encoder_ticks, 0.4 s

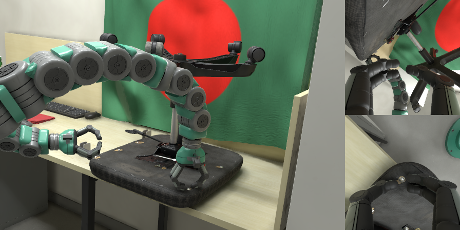R joints 24 20 5 13 -6 23 -159, 656 -582 65, 0 -1 -100, -62 79 -1, 15, tips 0 -17 130, 12 16 131, -12 15 131. L joints -9 17 -30 29 6 -30 -100, 681 -235 153, 58 -82 1, 58 42 70, 11, tips 0 15 130, 12 -13 131, -12 -14 131. Camera -406 -931 591, 90 36 -25, 39 -92 7
2324,2271,2109,2192,1980,2313,234,15,0,-17,130,12,16,131,-12,15,131,1947,2238,1707,2382,2117,1704,907,11,0,15,130,12,-13,131,-12,-14,131

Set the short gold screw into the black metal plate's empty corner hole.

2322,2267,2113,2193,1983,2313,272,15,0,-16,130,12,16,131,-12,16,130,1947,2238,1707,2382,2117,1704,907,11,0,15,130,12,-14,131,-12,-14,131
